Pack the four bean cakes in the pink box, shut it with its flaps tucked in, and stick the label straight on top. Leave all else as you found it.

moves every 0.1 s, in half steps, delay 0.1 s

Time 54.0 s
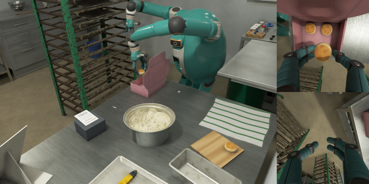C531 R475636666484598493539500408021t500480645i512518646m488518646e500593742 L498664584520598501440513421043t500531645i512472646m488470646e543580542

L554524549502484498500
L541510530502488498500
L523504515502492498500
hold
hold
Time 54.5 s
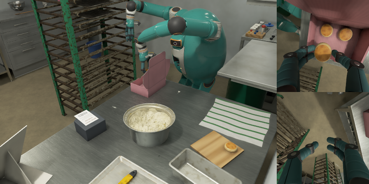C531 R475636666484598493539500408021t500480645i512518646m488518646e500593742 L509668594521598505450515415042t500531645i512473646m488470646e543580541

hold
hold
L500518502
L502540504
L502556504
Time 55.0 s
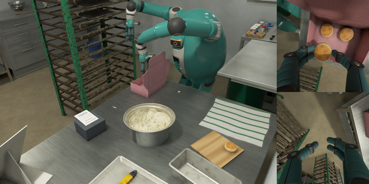C531 R475636666484598493539500408021t500480645i512518646m488518646e500593742 L509671594521598506450516415042t500531645i512473646m488470646e543581541

L500560504e483528511
L502558502
L502552500
L500540500
L498528500t500496500
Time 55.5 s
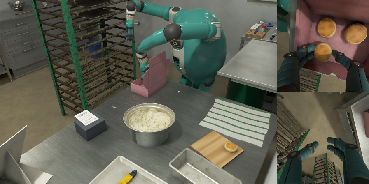C531 R475636666484598493539500408021t500480645i512518646m488518646e500593742 L509686594521598505450516415042t500531645i512473646m488470646e539589544

L500516500t500499500i500501500m500501500
Lt500501500i500499500m500499500
Lt500502500i500498500m500498500
Lt500503500i500496500m500496500
Lt500504500i500492500m500495500
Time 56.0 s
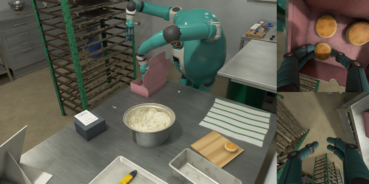C531 R475636666484598493539500408021t500480645i512518646m488518646e500593742 L509689595521598506450516415045t500533645i512471647m488469646e538591544

Lt500504500
Lm500497500
hold
hold
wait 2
L500476500
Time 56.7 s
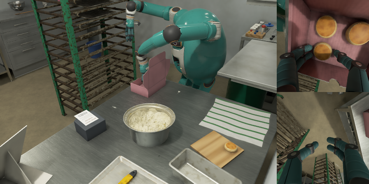C531 R475636666484598493539500408021t500480645i512518646m488518646e500593742 L509689595521598506450516415055t500537645i512464647m488464646e538591544

L500452500
L498428500
L496416496t500503500i500497500m500497500
L479414479500504500500
L460426458498508498500
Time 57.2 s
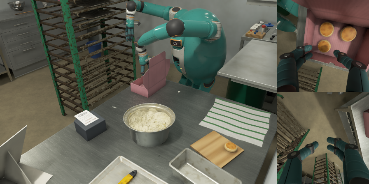C531 R475636666484598493539500408021t500480645i512518646m488518646e500593742 L508672594521598505450515415057t500538645i512463647m488463646e542583542

L447438439498510498500
L440444425498514500500
L444448417498514502500
L453450409498514502500
L463454402496516500500
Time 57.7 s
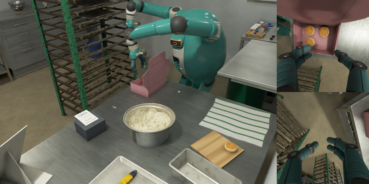C531 R475636666484598493539500408021t500480645i512518646m488518646e500593742 L494656574521598502440515421060t500540645i512462646m488462646e545579540

L471458396496518500500
L481462395498518502500
L492466391498518502500
L502470390498518500500e521492481
L512476388498516500500
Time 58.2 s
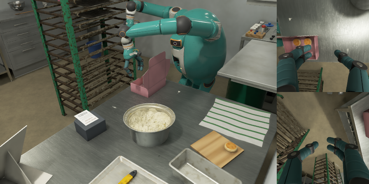C531 R475636666484598493539500408021t500480645i512518646m488518646e500593742 L488645545520598497428513432060t500540645i512462646m488462646e549578536

L520482391498516502500
L530484389498518502500
L538490394498518502500
L543496394498518502500
L551500398498518500500
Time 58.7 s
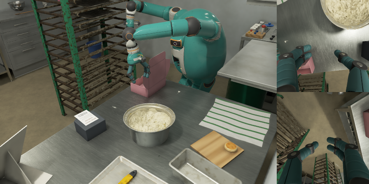C531 R475636666484598493539500408021t500480645i512518646m488518646e500593742 L496640515518598493418512444060t500540645i512462646m488462646e558578528

L557504401498518500500
L561508403498516502500
L565512407498516502500
L571514412500518502500e557502473
L572518416500516500500
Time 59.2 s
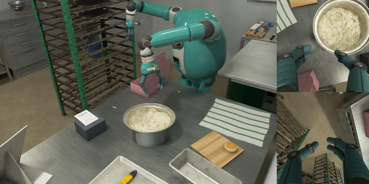C531 R475636666484598493539500408021t500480645i512518646m488518646e500593742 L512642488516598490410510459060t500540645i512462646m488462646e573580518

L576522418498516500500
L580526422498516502500
L584526426500516502500
L584528430500516502500
L585532434500516502500
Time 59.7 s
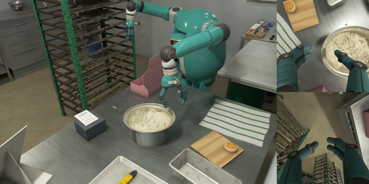C531 R475636666484598493539500408021t500480645i512518646m488518646e500593742 L534649466513598488404509473060t500540645i512462646m488462646e589582512

L589536437500516502500
L589538440500516502500
L591540445500516502500
L595544449500516502500
L594544455500516502500
